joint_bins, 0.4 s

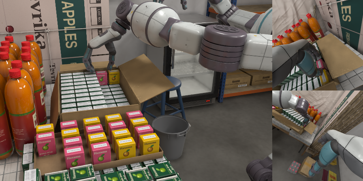R joints -25 79 107 119 96 -98 19, 451 -559 427, 0 0 -100, 100 0 0, 119, tips 21 -14 152, 30 130 154, 6 130 155. L joints 130 -11 -86 61 57 -82 74, 838 -353 224, 2 -3 -100, -100 1 -2, 52, tips 21 -22 153, 34 -94 155, 9 -94 155. Torso joints 315. Base. Camera 992 775 622, -24 -88 -41, -96 26 0

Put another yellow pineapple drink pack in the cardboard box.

128 128 128 128 128 128 129 255 128 128 128 128 128 128 128 128 128 131 139 134 138 130 124 124 112 128 128 128 128 128 128 128 128 128 128 128 128 128
